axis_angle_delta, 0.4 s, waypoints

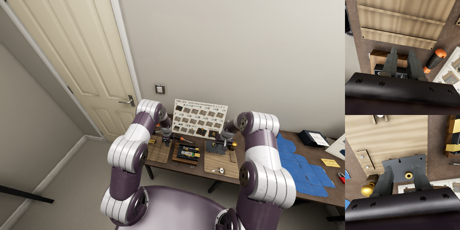R 496 -213 1021, 1 0 -100, -2 100 0, 42. L 467 151 994, 0 -4 -100, 100 1 0, 24. Base. Camera 24 18 1748, 69 15 -70, 22 -98 0

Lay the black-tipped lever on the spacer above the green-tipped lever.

right position: -0.1 -0.1 0.0
left position: 2.4 10.2 -2.0; rotation: -0.84 -0.54 0.08 0.8; gripper: 3.8
base: 0.0 0.0 0.1
